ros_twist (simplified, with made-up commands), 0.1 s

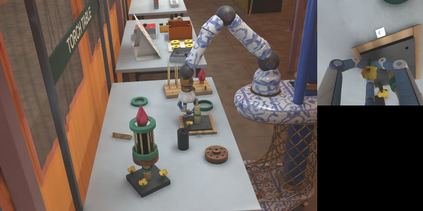R 492 83 45, 1 -1 -100, -65 76 -1, 8, tips 0 -15 132, 9 5 132, -9 5 132. Base. Camera 618 1648 985, 1 -87 -49, -100 2 -6

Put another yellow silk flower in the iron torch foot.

twist: {linear: {x: 0.000, y: 0.000, z: 0.000}, angular: {x: 0.00, y: 0.00, z: 0.00}}
gripper: {position: 0.000}
thumb: {thumb_x: 0.000, thumb_y: 0.000, thumb_z: 0.000}
index: {index_x: 0.000, index_y: 0.000, index_z: 0.000}
middle: {middle_x: 0.000, middle_y: 0.000, middle_z: 0.000}
cmd_vel: {linear: {x: 0.000, y: 0.000}, angular: {z: 0.00}}
